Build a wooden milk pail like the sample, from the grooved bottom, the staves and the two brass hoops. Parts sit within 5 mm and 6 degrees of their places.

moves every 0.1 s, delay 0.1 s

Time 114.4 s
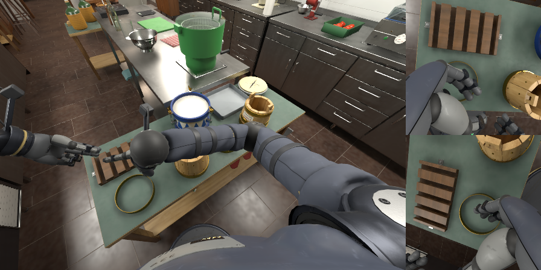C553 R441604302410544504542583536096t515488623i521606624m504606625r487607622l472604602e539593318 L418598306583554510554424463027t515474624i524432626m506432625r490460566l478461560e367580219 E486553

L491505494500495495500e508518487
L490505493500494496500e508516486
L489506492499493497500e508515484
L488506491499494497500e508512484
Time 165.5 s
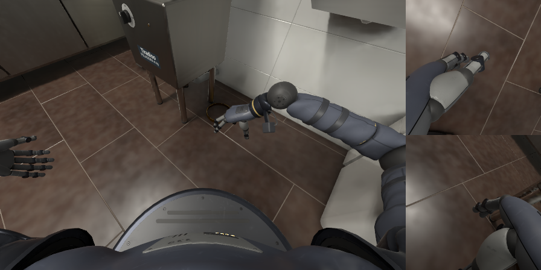C555 R527616333500600500405500530096t515488623i524606624m506607625r490540567l479539560e616577285 L384596305576545547555417491032t569412587i532370609m506361616r479369610l454389596e378594211 E500555

R501500500 B563497482
B566497484
B567497486
B566497486
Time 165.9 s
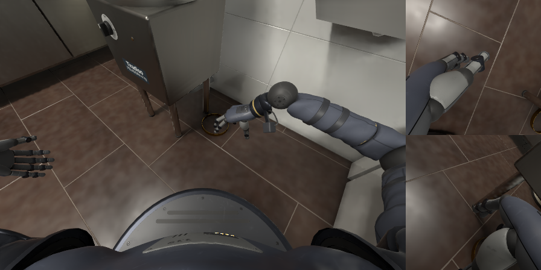C555 R527616333500600500405500530096t515488623i524606624m506607625r490540567l479539560e617577285 L384596305576545547555417491032t569412587i532370609m506361616r479369610l454389596e378594211 E500555

B563497489
B557497491
B550497494
B541497497
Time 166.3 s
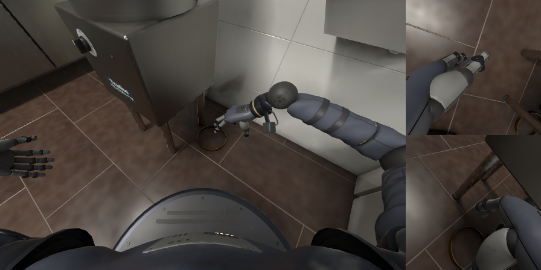C555 R527616333500600499405500530096t515488623i524606624m506607625r490540567l479539560e617577285 L384596304576545547555417491032t569412587i532370609m506361616r479369610l454389596e378594211 E500555

B532498500
B520498503
B509498503
B501498492
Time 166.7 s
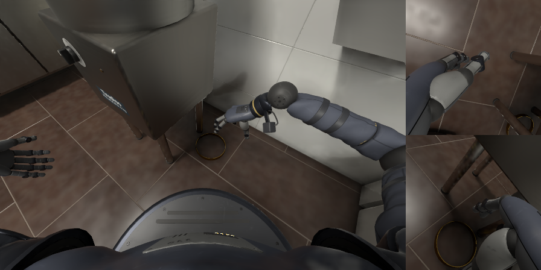C555 R527616333500600499405500530096t515488623i524606624m506607625r490540567l479539560e617577285 L384596304576545547555417491032t569412587i532370609m506361616r479369610l454389596e378594211 E500555

B499498473
L501500500 B500498456
R501501500 L502500501 B500498453
L501500501 B500498466
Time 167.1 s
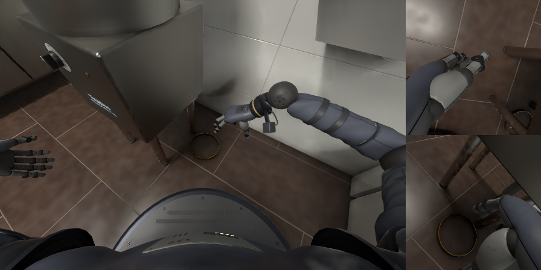C555 R527616333500600499405500530096t515488623i524606624m506607625r490540567l479539560e617577285 L385596305576545547555417491032t569412587i532370609m506361616r479369610l454389596e378594211 E500555

B500498485
R499499500 L499500499
hold
hold
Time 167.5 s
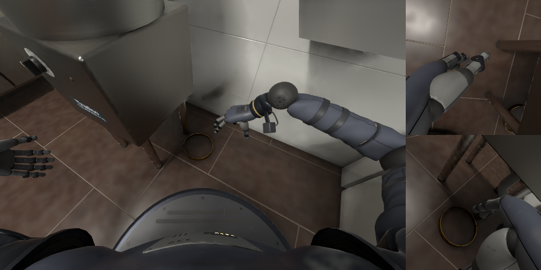C555 R527616333500600500405500530096t515488623i524606624m506607625r490540567l479539560e617577285 L384596305576545547555417491032t569412587i532370609m506361616r479369610l454389596e378594211 E500555

hold
hold
B500500500
hold
hold
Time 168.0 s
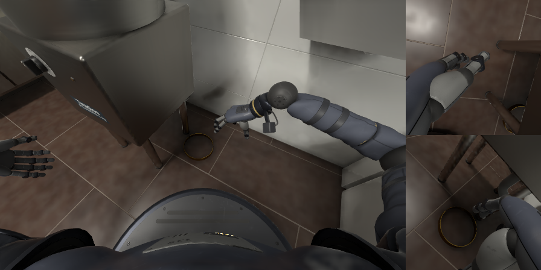C555 R527616333500600500405500530096t515488623i524606624m506607625r490540567l479539560e617577285 L384596304576545547555417491032t569412587i532370609m506361616r479369610l454389596e378594211 E500555

hold
hold
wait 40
R498505503t500507501i500495501m500497500
R496513506t500516501i500485501m500489500
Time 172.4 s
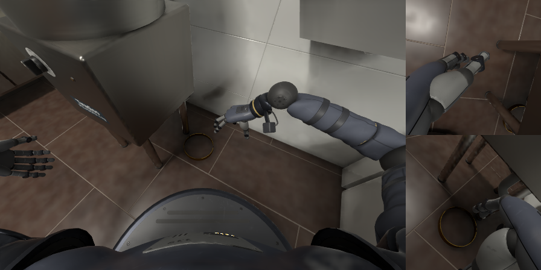C555 R527617334500600500405500530096t515489623i524605624m506606625r490540567l479539560e616577285 L384596305576545547555417491032t569412587i532370609m506361616r479369610l454389596e378594211 E500555

R492525512t500516501i500485501m500488500
R489535517500501500500t500513500i500488500m500488500
R485544521t500513500i500488500m500488500
R484548524t500515500i500488500m500488500
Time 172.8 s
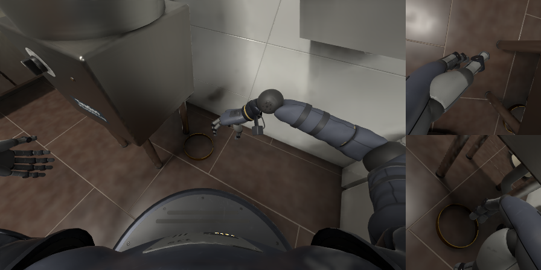C555 R522631340500600499405500531067t515508624i524587625m506591625r490540567l479539560e609584289 L384596305576545547555417491032t569412587i532370609m506361616r479369610l454389596e378594211 E500555

R484550525501501500500t500514500i500488500m500488500
R484551524t500505500i500494500m500488500
R485552522t500502500i500495500m500489500
R488553518t500502500i500496500m500495500
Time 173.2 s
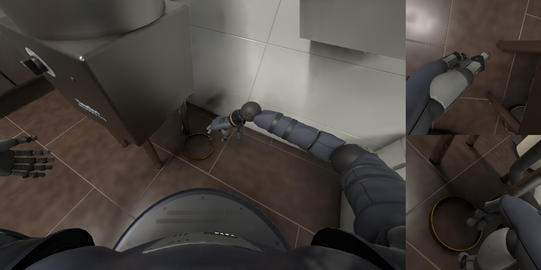C555 R515653351500600499405500531042t515519624i524576625m506576625r490540567l479539560e596594293 L384596304576545547555417491032t569412587i532370609m506361616r479369610l454389596e378594211 E500555

R493551511t500501500i500498500e476517502
R497546505t501512498i499494499m500495498r500501498l500501498
R499533502501501500500t500502500i500498500m500498500r500501499l500501500
R500520501t500509498i500495499m500494498r500501498l500500499
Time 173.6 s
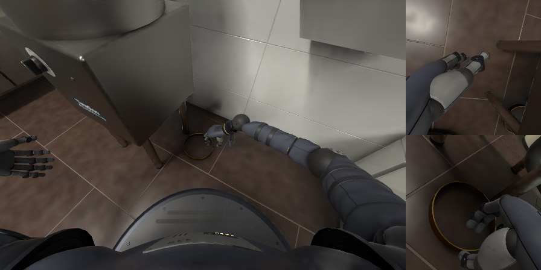C555 R513672354500600499405500532030t516526623i523570625m506571624r490540565l479540558e587601293 L384596304576545547555417491032t569412587i532370609m506361616r479369610l454389596e378594211 E500555

R500509500t499495501i501502501m500502501r500500501l500500501
hold
hold
Ri500501500
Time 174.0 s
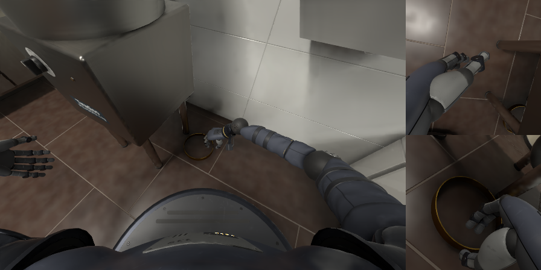C555 R513675354500600500405500532036t515522624i524572626m506573625r490540566l478540559e587602292 L384596304576545547555417491032t569412587i532370609m506361616r479369610l454389596e378594211 E500555

hold
hold
R500499501
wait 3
R500507500
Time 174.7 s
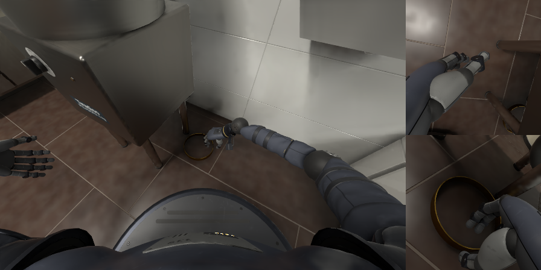C555 R513674354500600500405500532036t515521624i524572626m506573625r490540566l478540559e586601292 L384596304576545547555417491032t569412587i532370609m506361616r479369610l454389596e378594211 E500555

R500515500
R500520499
R500520499
R500518499
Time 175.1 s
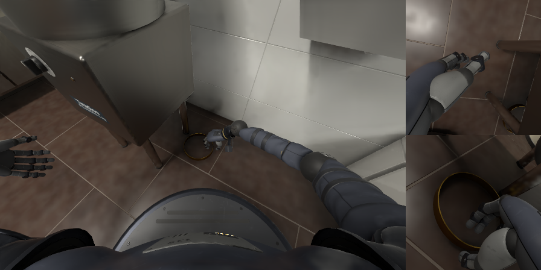C555 R513681354500600500405500532036t515521624i524572626m506573625r490540566l478540559e583604292 L384596304576545547555417491032t569412587i532370609m506361616r479369610l454389596e378594211 E500555

R500514500
R500508500
hold
hold
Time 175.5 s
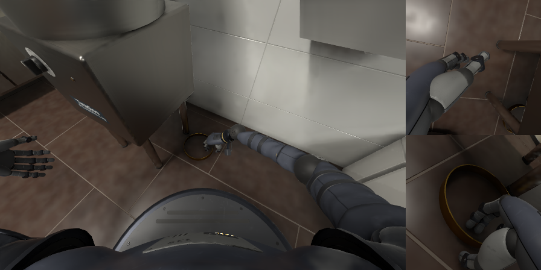C555 R513686354500600500405500532036t515521624i524572626m506573625r490540566l478540559e581606291 L384596304576545547555417491032t569412587i532370609m506361616r479369610l454389596e378594211 E500555

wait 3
R501501500
hold
hold
Rt500505500i500494500m500495500
hold
R500501500t500505500m500495500
Rt500505500i499493499m500495500
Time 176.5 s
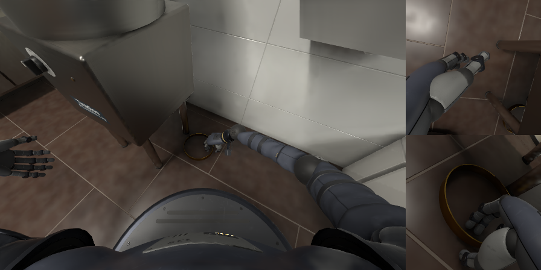C555 R513686354500600500405500532029t515525624i524570626m506569625r490540566l478540559e581606291 L384596305576545547555417491032t569412587i532370609m506361616r479369610l454389596e378594211 E500555

Rt500504500i499493499m500495500
Rt500505500i500493500m500495500
Rt500505500i500496500m500495500
Rt500506500i500495500m500495500
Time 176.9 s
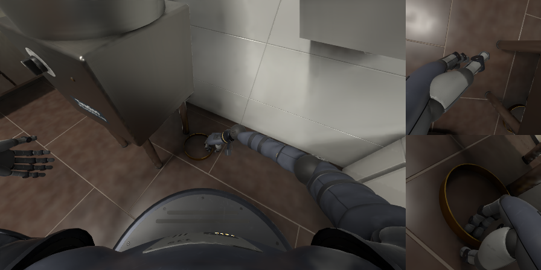C555 R514686354500600500405500532020t515528625i524562626m506563625r490540566l478540559e581606291 L384596305576545547555417491032t569412587i532370609m506361616r479369610l454389596e378594211 E500555

Rt500507500i500494500m500495500
Rt499508499m500495500
Rt499510499i500495500m500495500
Rt499511499i500494500m500495500
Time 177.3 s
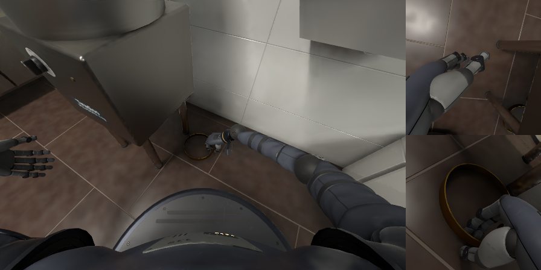C555 R514685354500600500405501532012t516530626i524556626m506557626r490540566l478540559e581606291 L384596305576545547555417491032t569412587i532370609m506361616r479369610l454389596e378594211 E500555

Rm500495500
Rt500510498m500500499
Rt501517494i498494497m500495497r500500499l501500499
Rt503528488i497489495m499490494r500500497l501500497
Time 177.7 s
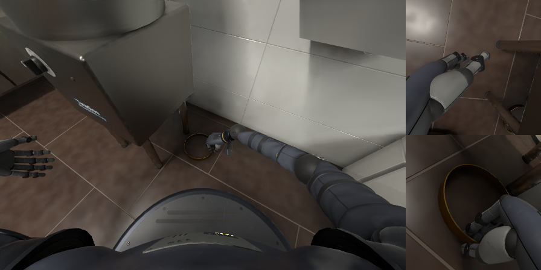C555 R514685354500600500405501532002t515536626i524551626m506553625r490540566l478540559e581606291 L384596305576545547555417491032t569412587i532370609m506361616r479369610l454389596e378594211 E500555

Rt504535482i495484492m499485492
Rr500500497
R498501500r500500497l500500498
Rl500500498
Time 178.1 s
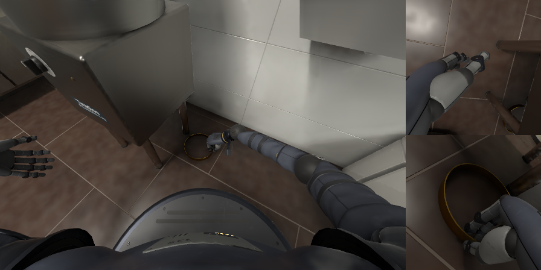C555 R514686354500600500405500532000t515538625i527550625m505551624r490540563l479540557e581606291 L384596305576545547555417491032t569412587i532370609m506361616r479369610l454389596e378594211 E500555

Rr500500497l500501498
hold
Rr500500497l500501498
hold
R499498500
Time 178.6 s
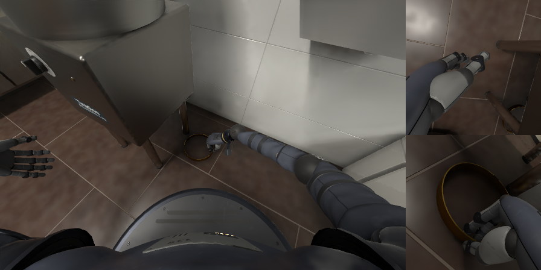C555 R514686354500600500405500532000t515538624i527549625m505551624r490540559l478541553e581606291 L384596305576545547555417491032t569412587i532370609m506361616r479369610l454389596e378594211 E500555

R499492499t505534483i492485492r500501498l500501498
R499486500
R499482501
R499478501m500486491r499501499
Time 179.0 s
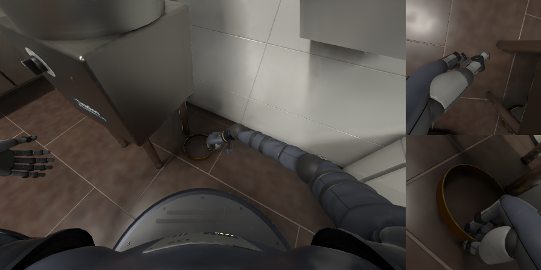C555 R513682354500600500405500532000t515539624i525550625m505551625r490541557l478542551e583604292 L384596304576545547555417491032t569412587i532370609m506361616r479369610l454389596e378594211 E500555

R500472500
R500466500
R500460500t505532484i494483491m500484490r500502499
R499461500
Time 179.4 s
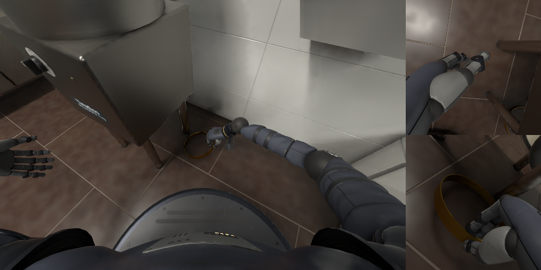C555 R513669354500600500405500532000t515540624i525551625m505553625r490542556l478542551e590599293 L384596304576545547555417491032t569412587i532370609m506361616r479369610l454389596e378594211 E500555

R500470500
R500482500
hold
R500498500
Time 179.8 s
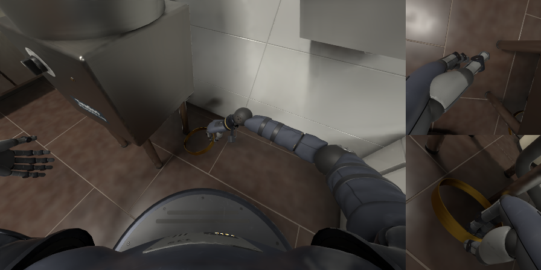C555 R513658354500600500405500532000t514540624i525551625m505553625r490543556l478542551e592596294 L384596304576545547555417491032t569412587i532370609m506361616r479369610l454389596e378594211 E500555

hold
hold
R503496496500499501500t506530485i494481491m499482489
R506493491501498501500
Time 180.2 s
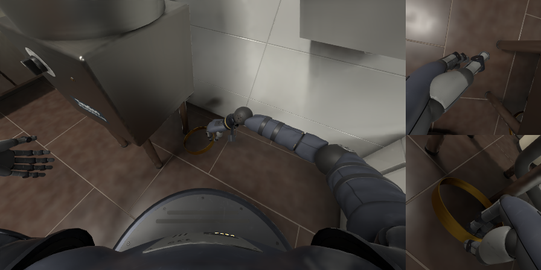C555 R513658353500600500405500532000t514540624i525551625m505553625r490543556l478542551e593595294 L384596304576545547555417491032t569412587i532370609m506361616r479369610l454389596e378594211 E500555

R510490487501498500500
R511488485500497500500
R512487484500497501500
R512487484500497501500
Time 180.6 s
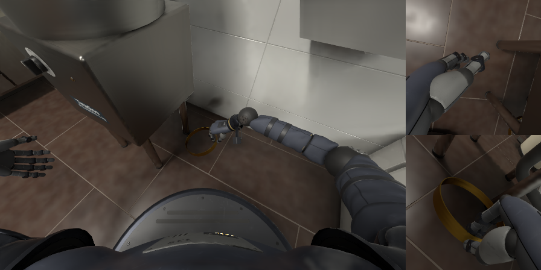C555 R518654348500600500404500528000t515540624i523551626m507552625r490543556l478542551e600593290 L384596304576545547555417491032t569412587i532370609m506361616r479369610l454389596e378594211 E500555

R512486485500497500500
R511484486499497500500
R510481487499496501500
R509479488500495501500
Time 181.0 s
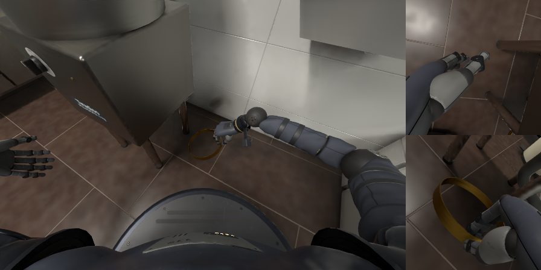C555 R523648341500600500403500524000t515540624i523551626m507552625r490543556l478542551e607590287 L384596304576545547555417491032t569412587i532370609m506361616r479369610l454389596e378594211 E500555

R508477490500495500500
R507475492500495500500e510485500
R505474494500495501500
R505473495500495501500
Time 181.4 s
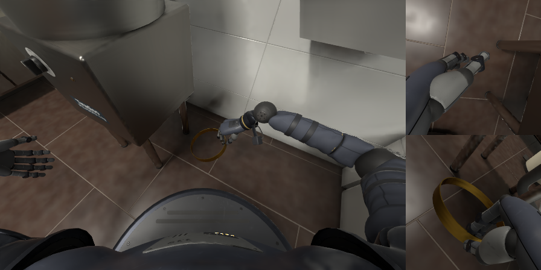C555 R526638337500600501401500517000t515540624i523551626m507552625r490543556l478542551e612584286 L384596304576545547555417491032t569412587i532370609m506361616r479369610l454389596e378594211 E500555

R504473496500494500500
R504472496499494500500
R504472495499494500500t506530486m498482488
R504473495500495500500
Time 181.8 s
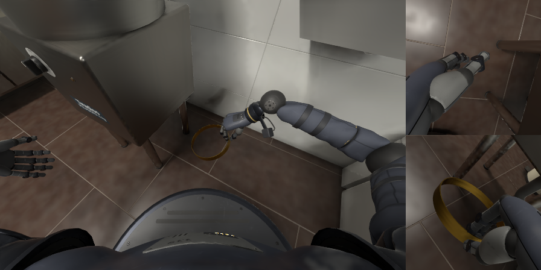C555 R528626335500600500400500508000t515540624i523551626m507552625r490543556l478542551e614580287 L384596304576545547555417491032t569412587i532370609m506361616r479369610l454389596e378594211 E500555

R504473496500495501500
R504472496500495501500
R504472496500494500500
R504474496500494500500
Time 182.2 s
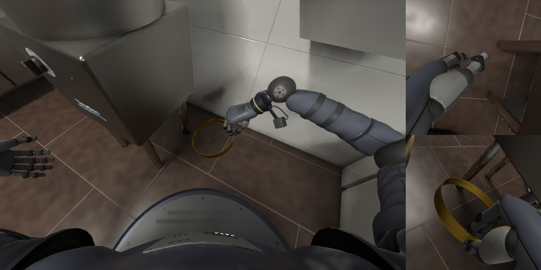C555 R530614333500600501400500500000t515539624i523551626m506552625r490543556l478542551e615575288 L384596304576545547555417491032t569412587i532370609m506361616r479369610l454389596e378594211 E500555

R503478496500496501500
R503483497499497501500
R502490498499498500500
R500496500
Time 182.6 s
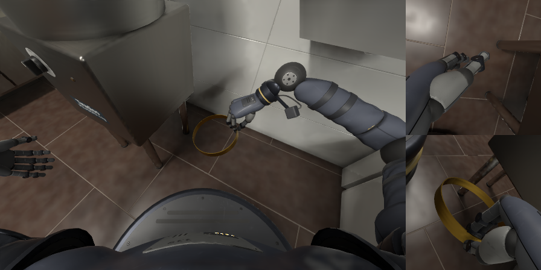C555 R531606332500600500400500494000t515539624i523551626m506552625r490543556l478542551e616572288 L384596304576545547555417491032t569412587i532370609m506361616r479369610l454389596e378594211 E500555

hold
hold
B500500501
B500500511
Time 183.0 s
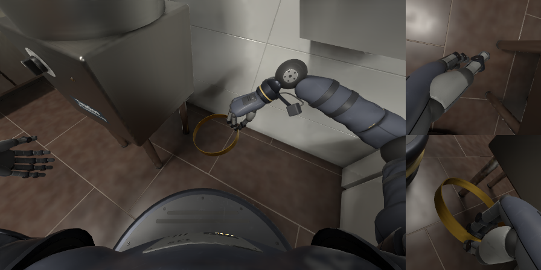C555 R531606332500600500400500494000t515539624i523551626m506552625r490543556l478542551e615572289 L384596304576545547555417491032t569412587i532370609m506361616r479369610l454389596e378594211 E500555

Rt505529486m499481487 B500500529
L499500499 B500500546
R499499500 B500500553
B500500549
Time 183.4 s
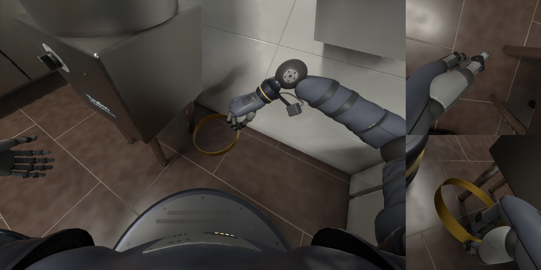C555 R531606332500600500400500494000t515539624i523551626m506552625r490543556l478542551e614572291 L384596304576545547555417491032t569412587i532370609m506361616r479369610l454389596e378594208 E500555

B500500537
B500500517
R501500500 L501500501 B495500503
B485500497
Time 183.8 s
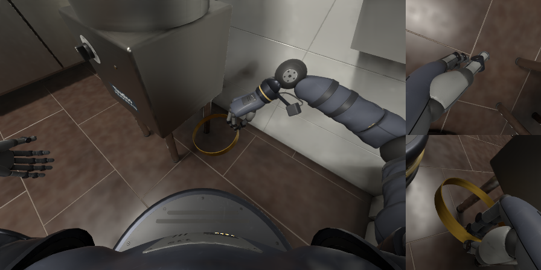C555 R531606332501600500400501494000t515539624i523551626m506552625r490543556l478542551e615572288 L384596304576545547555417491032t569412587i532370609m506361616r479369610l454389596e378594210 E500555

B473500498
R500498499 B463500499
B453500499
B445500499
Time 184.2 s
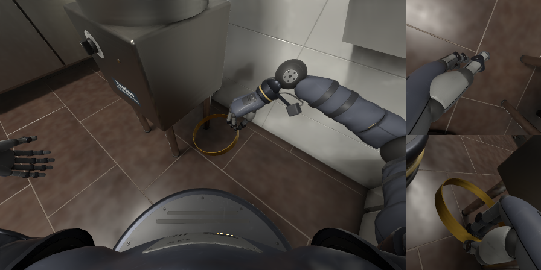C555 R531606332500600500400500494000t515539624i523551626m506552625r490543556l478542551e615572286 L384597304576545547555417491032t569412587i532370609m506361616r479369610l454389596e378594208 E500555

B439500498
B436500499
B434500499
B434500499
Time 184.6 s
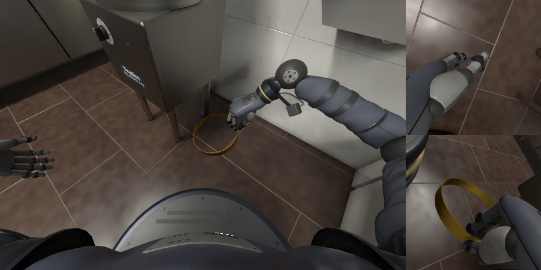C555 R531606332500600500400500494000t515539624i523551626m506552625r490543556l478542551e615572285 L384596304576545547555417491032t569412587i532370609m506361616r479369610l454389596e378594207 E500555

B437500499
B442500499
B448500499
Rt505528487 B456500499
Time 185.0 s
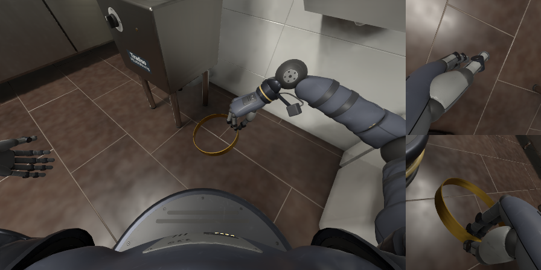C555 R531606332500600500400500494000t515539624i523551626m506552625r490543556l478542551e615572286 L384596305576545547555417491032t569412587i532370609m506361616r479369610l454389596e378594208 E500555

B465500499
B476500499
B488500500
hold
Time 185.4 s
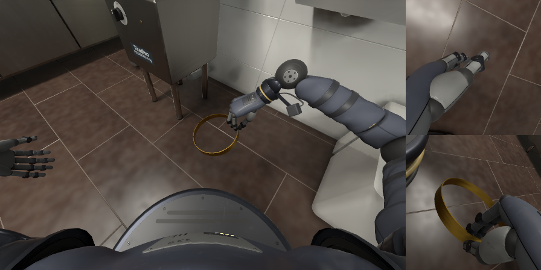C555 R531606332500600500400500494000t515539624i523551626m506552625r490543556l478542551e615572289 L384596305576545547555417491032t569412587i532370609m506361616r479369610l454389596e378594211 E500555

hold
hold
hold
Rm499481486
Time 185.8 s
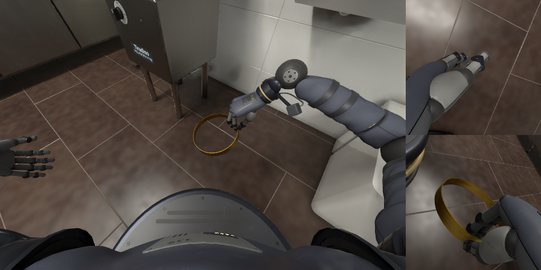C555 R531606332500600500400500494000t515539624i523551626m506552625r490543556l478542551e615572289 L384596304576545547555417491032t569412587i532370609m506361616r479369610l454389596e378594211 E500555

R500497500 L500498500
R500494500e500495500 L500495500e500495500
R500491500e500491500 L500491500e500491500
R500488500e500488500 L500488500e501488499
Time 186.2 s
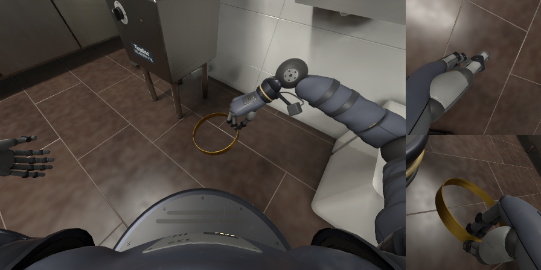C555 R531605332500600500400500494000t515539624i523551626m506551624r490543556l478542551e615572289 L384596305576545547555417491032t569412587i532370609m506361616r479369610l454389596e378593211 E500555

R500485500e500485500 L500486500e501485499
R500482500e500482500 L500482500e501482499
R501479500e501479499 L500479500e500479500
R501476499e501477500 L500477500e499478501
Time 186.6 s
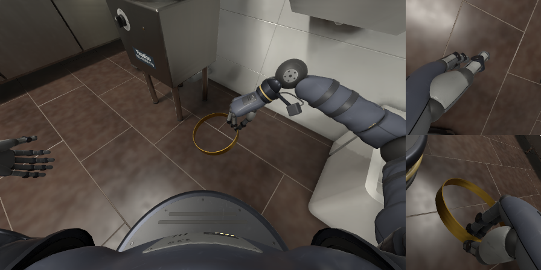C555 R531606332500600500400500494000t515539624i523551626m506551624r490543556l478542551e615571289 L384596305576545547555417491032t569412587i532370609m506361616r479369610l454389596e378593211 E500555

R500473499e500477501 L501474500e498478502
R500475500e500479501 L501475500e498478502
R500478500e500480500 L500478500e499479501
R500480500e500481500 L500481500e500480500
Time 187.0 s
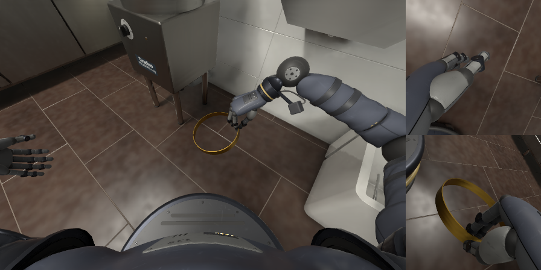C555 R531604332500600500400500494000t515539624i523551626m506551624r490543556l478542551e615570289 L385594305576545547555417491032t569412587i532370609m506361616r479369610l454389596e377592212 E500555

R500480500e500481500 L500481500e501481500
R500480500e500480500 L500480500e501480500
R500479500t504527488i495481490e500479500 L500479500e500479500
R500480500e500480500 L500480500e500480500
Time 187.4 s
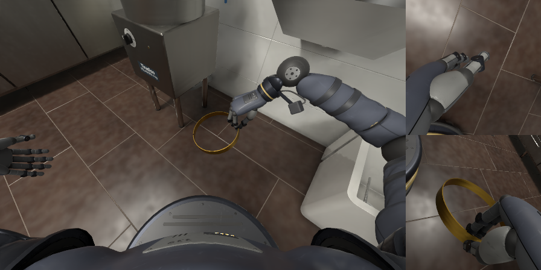C555 R531604332500600500400500494000t515539624i523551626m506551624r490543556l478542551e615571289 L385595305576545547555417491032t569412587i532370609m506361616r479369610l454389596e377592212 E500555

R500479500e500480500 L500480500e500480500
R500479500e500480500 L500480500e500480500
R500479500e500480500 L500480500e500480500
R500480500e500480500 L500481500e500480500
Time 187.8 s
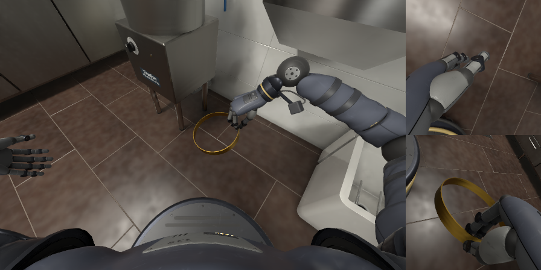C555 R531604332500600500400500494000t515539624i524550625m506551624r490543556l478542551e615570289 L385595305576545547555417491032t569412587i532370609m506361616r479369610l454389596e377592212 E500555

R500480500e500480500 L500481500e500480500
R500480500e500480500 L500480499e500480500
R500480500e500481500 L500480499e500481500
R500479499e500481500 L500480500e500481500
